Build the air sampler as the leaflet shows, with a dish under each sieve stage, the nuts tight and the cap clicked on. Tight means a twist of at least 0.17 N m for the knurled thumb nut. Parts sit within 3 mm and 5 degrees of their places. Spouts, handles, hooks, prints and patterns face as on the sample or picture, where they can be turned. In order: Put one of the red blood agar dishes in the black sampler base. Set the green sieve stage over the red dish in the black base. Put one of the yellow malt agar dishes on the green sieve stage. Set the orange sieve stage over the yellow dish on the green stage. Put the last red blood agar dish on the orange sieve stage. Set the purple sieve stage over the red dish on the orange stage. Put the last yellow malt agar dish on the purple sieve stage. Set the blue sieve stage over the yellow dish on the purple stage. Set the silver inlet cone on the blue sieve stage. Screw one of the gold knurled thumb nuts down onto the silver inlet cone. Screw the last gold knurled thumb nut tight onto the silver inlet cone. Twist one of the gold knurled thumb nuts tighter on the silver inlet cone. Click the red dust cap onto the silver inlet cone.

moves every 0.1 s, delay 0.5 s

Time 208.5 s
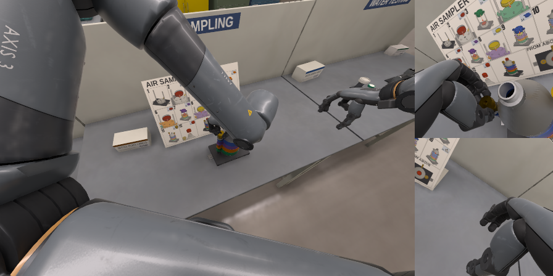C555 R607587333500600500483500599065t517506623i527588625m506588625r487541567e622525221 L511604328500600500570500428016t516470623i525436625m506439624r487460560e459499308

L501500501500524500500t504463483i498520492
L501500501500512499500t504464483
hold
L502500501500500500500
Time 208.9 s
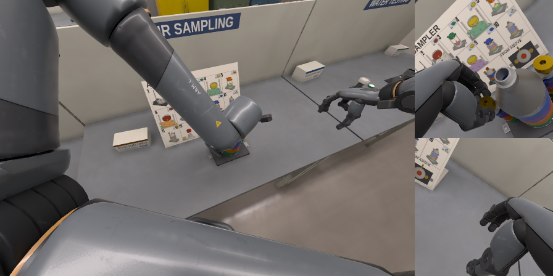C555 R607587333500600500483500599065t517506623i527588625m506588625r487541567e622525221 L511604328500600500531500405016t517470623i525436625m506440624r487458557e450496307

hold
hold
L501500500
hold
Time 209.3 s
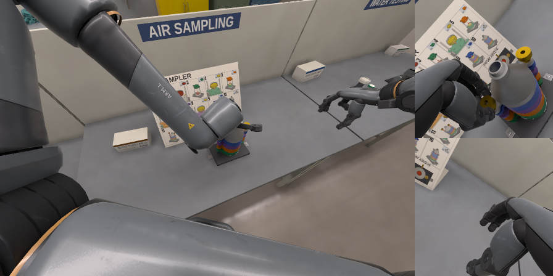C555 R607587333500600500483500599065t517506623i527588625m506588625r487541567e623525220 L511604328500600500498500400015t518470623i525436625m506441624r486457556e442496306

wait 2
L502500501500499500500t501477492i499513496m500510496
L502500501500498500500t500496499i500502499m500502499
L502500501500497500500t500501500i500499500m500499500
L502500501500494500500t500501500i500498500m500499500
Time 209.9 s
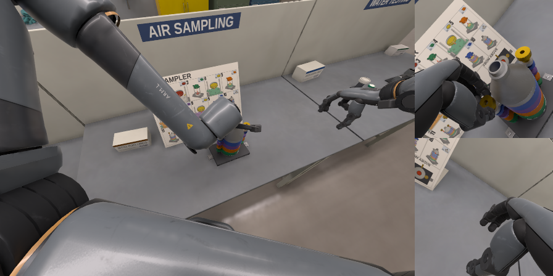C555 R607587333500600500483500599065t517506623i527588625m506588625r487541567e622525220 L511604328500600500498500400015t518470623i525435625m506441624r486457556e441496306

L502500501500478500500t500501499i500498500m500498499
L501500501500460499500t501501499i500497500m500498499e535501502
L501500500500451500500t501505500i501493500m500490500r500501503
L501500499500449500500t501506500m500490500r500502506
L500501499499449500500t500505500i500497500r500502508e530512504
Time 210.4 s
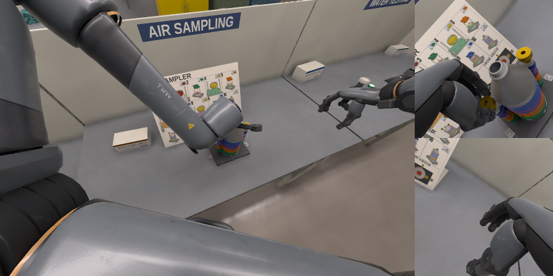C555 R607587333500600500483500599065t517506623i527588625m506588625r487541567e623525221 L511604328500600500500500400019t517472623i525434625m506439625r486457556e442496306

L499500499499453500500t499501500m500497500r500501506
L500500498499470501500r500500504
R499499500 L499500498500489501500r500500502
L500500499r500500502
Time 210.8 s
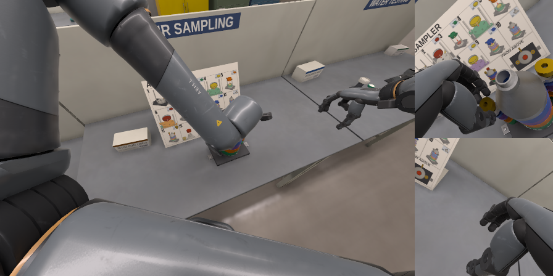C555 R607587333500600500483500599065t517506623i527588625m506588625r487541567e622525221 L511604329501600500547500412026t517475623i526431625m506435624r486458557e454497307

L500500500500500500500
R500500500 Lt500498500i500503500m500502500
Lt500496500i500505500m500504500
Lm500504500
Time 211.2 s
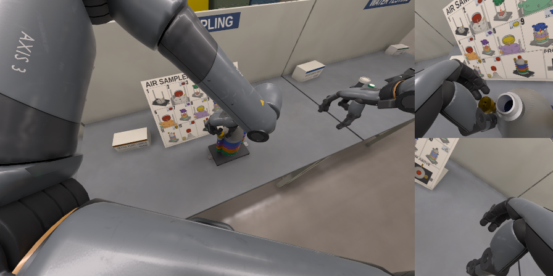C555 R607587333500600500483500599065t517506623i527588625m506588625r487541567e622525220 L512604328500600500590500456035t516479623i526428625m506428624r487460565e463501309

Lt501496500i500505500m500504500
Lt500497500i500505500m500504500
Lt500497500i500505500m500504500
Lt500497500i499505500m500504500
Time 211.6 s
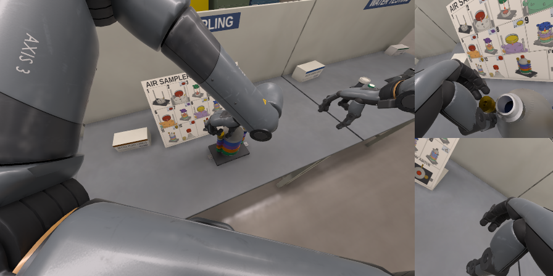C555 R607587333500600500483500599065t517506623i527588625m506588625r487541567e622525221 L512604328500600500591500457034t516479623i526428625m506428624r487460567e463501309

Lt500502500i500500499m500504500
L500500499t500502500i500500499m500504500
Lt501493499i500506499m500502499
Lt502478494i499513497m500509496r500500497
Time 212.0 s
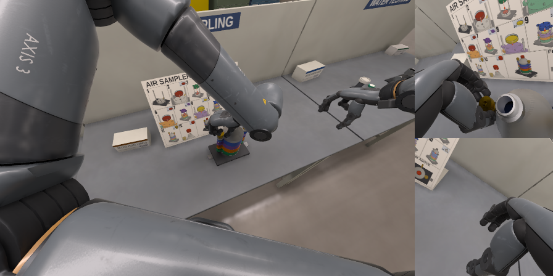C555 R607587333500600500483500599065t517506623i527588625m506588625r487541567e622525220 L511604328500600500591500457024t517474623i525434625m506433624r487460567e463502309

Lt503469489i499518494m500513493
L500500500500502500500t503473490i499516494m500512494r500500497
L500500500500513500500i499517494r500500497
L500499500500524500500m500512495r500500497
L500499500500529500500r500500497
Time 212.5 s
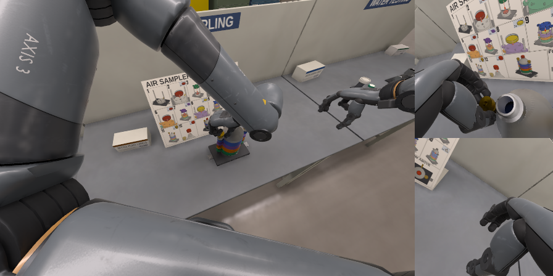C555 R607587333500600500483500599065t517506623i527588625m506588625r487541567e622525220 L511604328500600500591500457022t517474623i525436625m506437625r487460567e463501309

L501500501500531500500t504471489i498520493m500512495r500500497e485491496
L501500502500531500500t504467486i498522491m500512494
L502499502500531500500t504464484i498524490m500513494r500499497
L502499502500531500500m500512494
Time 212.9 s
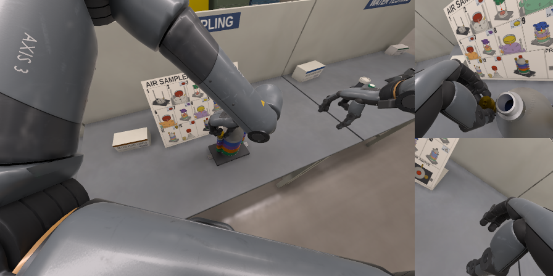C555 R607587333500600500483500599065t517506623i527588625m506588625r487541567e622525220 L511604328500600500587500450017t516471623i525437625m506438624r487460563e462501309

L502499502500531500500t503464484i498525490e477495497
L502499501501531499500m500511494r500499499
L503499501501530499500
L503499501500519500500
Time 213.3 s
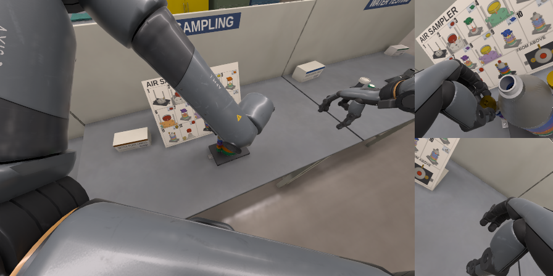C555 R607586333500600500483500599065t517506623i527588625m506588625r487541567e623525221 L511604328500600500557500418016t518471623i525436625m506441623r487460559e456498308

L503499501
L503499501500502500500t499465483i498526489m500509495r500499499
hold
L501500500500500500500
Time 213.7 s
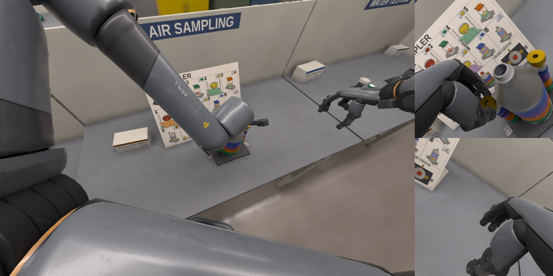C555 R607586333500600500483500599065t517506623i527588625m506588625r487541567e623525221 L511604328500600500515500401015t519471623i525436625m506443623r487458557e446496307

hold
Lt498466484i498527489
hold
L500500500500500500500
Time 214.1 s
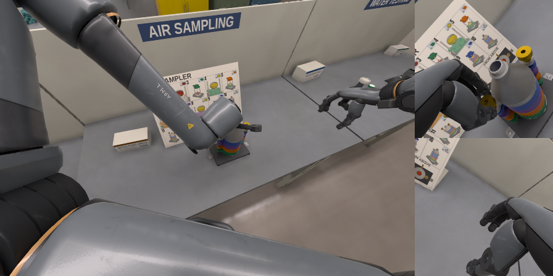C555 R607587333500600500483500599065t517506623i527588625m506588625r487541567e623525221 L511604328500600500499500400015t521470623i525435625m506443623r486458557e441496307

hold
Lt497466484
hold
Lt498468486i498524491
L501500501t498484495i499513496m500505498
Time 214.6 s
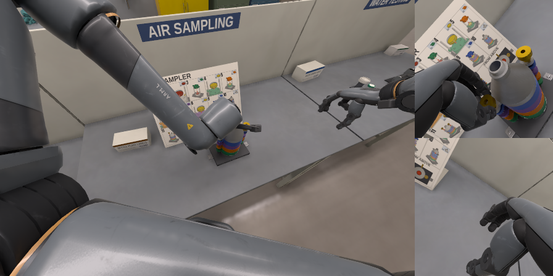C555 R607587333500600500483500599065t517506623i527588625m506588625r487541567e622525221 L511604328500600500499500400015t520469623i525435625m506442623r486457556e441496307

L502499502500500500500t501500500i500501500m500501500
L503499502t500501500i500499500m500499500
L503499501500499500500t500501500i500498500m500498500
L503500501500486500500t500500499i500498500m500497500
L502500501500467499500t500501500i500497500m500496500e530501502
L502500500500454499500t498507499i501493499m500488500r500502504
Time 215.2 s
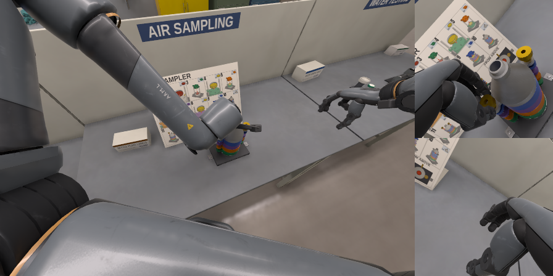C555 R607587333500600500483500599065t517506623i527588625m506588625r487541567e622525221 L511604328500600500500500400015t520470623i525435626m506442623r486457556e441496307

L502499499500450500500t497507500i500495499m500488501r500501505
L500500499500450501500i500497499m500492501r500501505e533510503
L499500500499450500500t498501501r500501506
L499500499499463500500t499499500i500501500r500501505
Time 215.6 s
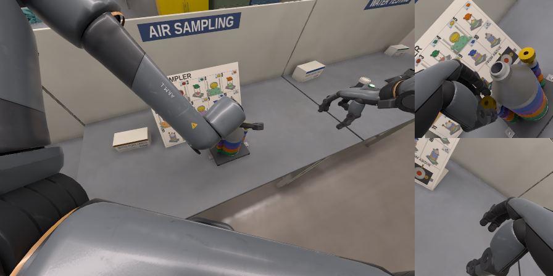C555 R607587333500600500483500599065t517506623i527588625m506588625r487541567e623525220 L511604328500600500509500400021t520474623i525433626m506440624r486457556e444496307

L499500498500483501500t500498500r500501504
L500500499t500498500
L500500500500500500500r500500501
Li500501500r500500501
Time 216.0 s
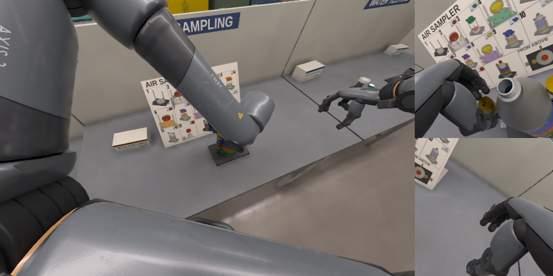C555 R607587333500600500483500599065t517506623i527588625m506588625r487541567e622525221 L511604328500600500572500430036t518480623i526427625m506428624r487458561e458499308

Lt500495500i500505500m500505500
hold
Lt501495500i500505500m500505500
Lt500496500i499505500m500505500
